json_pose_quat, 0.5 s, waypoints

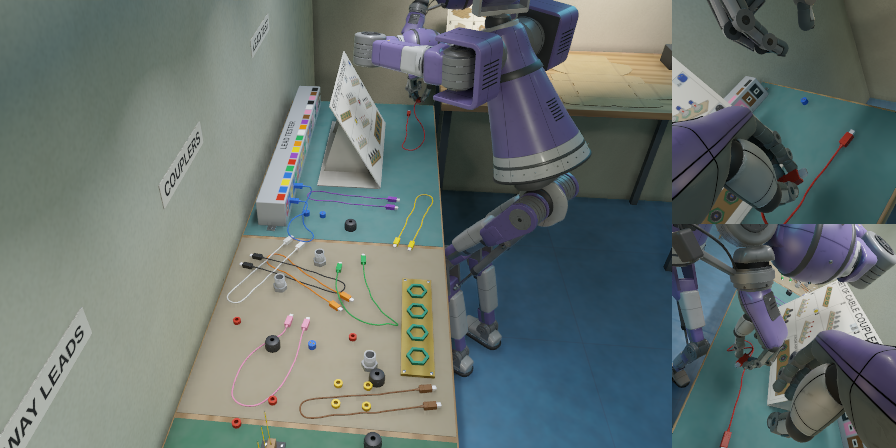R 469 -125 224, 0 1 -100, -38 93 1, 22, tips 15 28 124, 24 65 126, 6 66 125, -10 40 66. L 375 -55 123, 1 0 -100, -97 -26 -1, 8, tips 15 -35 124, 24 -58 125, 7 -58 125, -10 -42 56. Base. Camera -745 1409 966, 58 -55 -60, -69 -72 -1
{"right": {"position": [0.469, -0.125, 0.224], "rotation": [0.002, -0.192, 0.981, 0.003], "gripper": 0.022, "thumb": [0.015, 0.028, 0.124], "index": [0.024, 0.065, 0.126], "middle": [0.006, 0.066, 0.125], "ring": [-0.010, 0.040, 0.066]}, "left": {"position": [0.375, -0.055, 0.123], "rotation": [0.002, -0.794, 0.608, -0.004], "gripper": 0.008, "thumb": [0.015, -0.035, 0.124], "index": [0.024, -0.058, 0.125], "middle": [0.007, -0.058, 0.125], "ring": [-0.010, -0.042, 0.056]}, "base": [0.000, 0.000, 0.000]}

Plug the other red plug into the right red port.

{"right": {"position": [0.469, -0.125, 0.170], "rotation": [0.001, -0.501, 0.865, 0.002], "index": [0.024, 0.066, 0.126], "middle": [0.007, 0.065, 0.126]}, "left": {"position": [0.374, -0.054, 0.123], "rotation": [0.003, -0.795, 0.607, 0.000], "gripper": 0.000, "thumb": [0.016, -0.048, 0.120], "index": [0.023, -0.051, 0.123], "middle": [0.006, -0.053, 0.122]}}
